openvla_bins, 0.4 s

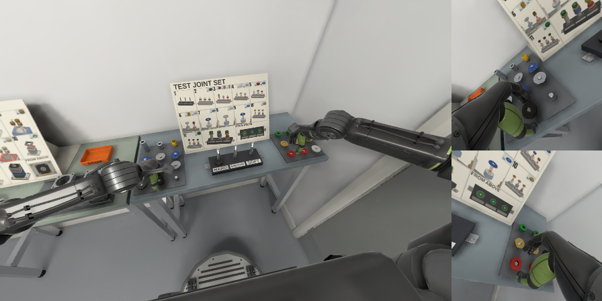R 291 -18 634, 1 67 74, 1 -74 67, 44, tips 15 17 124, 23 76 125, 6 76 125, -10 40 66, -22 39 60. L -256 114 573, 1 66 75, 23 73 -65, 50, tips 15 -14 124, 24 -79 126, 6 -79 126, -10 -40 66, -22 -39 59. Base. Head -10 48. Camera 1332, 0 -67 -75

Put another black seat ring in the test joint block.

128 128 128 128 128 128 117 128 128 128 128 128 128 128 128 128 128 128 128 128 128 128 128 128 129 128 128 128 109 128 123 128 128 132 128 128 132 128 128 128 128 128 128 128 128 128 128 128 128
